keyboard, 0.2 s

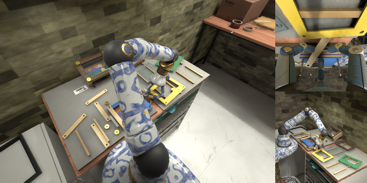R 71 614 482, -37 88 -30, 20 -24 -95, 38, tips 0 -27 133, 23 14 133, -23 13 133. Base. Camera 663, 0 77 64, 100 0 0

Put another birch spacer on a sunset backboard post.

> a4 f9 s2 x1
